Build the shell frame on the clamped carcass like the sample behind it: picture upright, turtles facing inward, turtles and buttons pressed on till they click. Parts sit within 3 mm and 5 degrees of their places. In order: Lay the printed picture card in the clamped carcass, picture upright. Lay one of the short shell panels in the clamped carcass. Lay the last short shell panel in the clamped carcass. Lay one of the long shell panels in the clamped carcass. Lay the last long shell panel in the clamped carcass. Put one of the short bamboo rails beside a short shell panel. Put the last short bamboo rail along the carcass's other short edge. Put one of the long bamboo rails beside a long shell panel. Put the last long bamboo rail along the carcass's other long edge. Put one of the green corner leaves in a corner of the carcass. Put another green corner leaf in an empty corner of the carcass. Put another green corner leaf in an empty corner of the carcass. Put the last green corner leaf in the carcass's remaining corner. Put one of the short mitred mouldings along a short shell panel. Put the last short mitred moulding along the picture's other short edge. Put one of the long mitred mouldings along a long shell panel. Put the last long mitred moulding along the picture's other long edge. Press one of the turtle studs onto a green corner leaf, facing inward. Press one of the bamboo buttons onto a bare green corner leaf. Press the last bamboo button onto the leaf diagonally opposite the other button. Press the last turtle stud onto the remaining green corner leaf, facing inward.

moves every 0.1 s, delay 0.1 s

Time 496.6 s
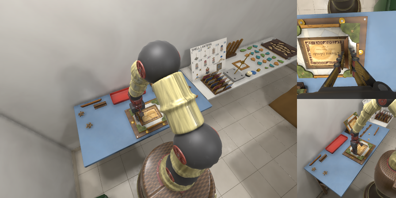C554 R485713364503600496410501455012e508553320

hold
hold
hold
hold
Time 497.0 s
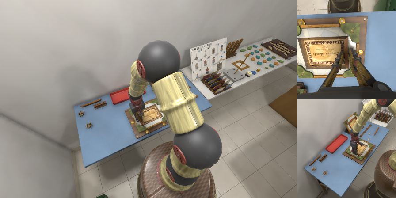C554 R485713364503600496410501456020e508553320

R501495499
R503489501
R508480507
R516472515501501500509
